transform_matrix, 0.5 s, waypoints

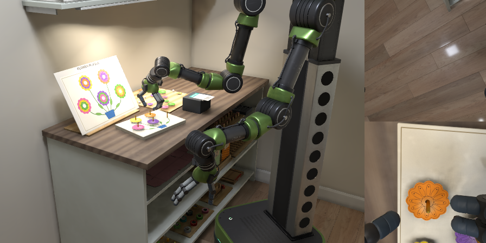R 522 -354 861, 1 -2 -100, -59 81 -2, 48, tips 0 -33 129, 12 32 131, -12 32 131. L 566 326 765, 32 -11 -94, -95 -7 -31, 126, tips 0 75 145, 12 -74 147, -12 -74 147. Base. Camera 1011 1373 1538, -33 -86 -39, -94 35 1
right matrix: -0.810 -0.586 0.011 0.522 -0.586 0.810 -0.017 -0.354 0.001 -0.021 -1.000 0.861; gripper: 0.048; thumb: 0.000 -0.033 0.129; index: 0.012 0.032 0.131; middle: -0.012 0.032 0.131
left matrix: 0.035 -0.947 0.320 0.566 -0.991 -0.074 -0.111 0.326 0.128 -0.314 -0.941 0.765; gripper: 0.126; thumb: 0.000 0.075 0.145; index: 0.012 -0.074 0.147; middle: -0.012 -0.074 0.147
base: 0.000 0.000 0.000

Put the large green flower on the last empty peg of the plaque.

right matrix: -0.933 -0.359 0.005 0.450 -0.359 0.933 -0.010 -0.506 -0.001 -0.011 -1.000 0.890
left matrix: 0.035 -0.947 0.320 0.566 -0.991 -0.073 -0.110 0.326 0.128 -0.314 -0.941 0.765
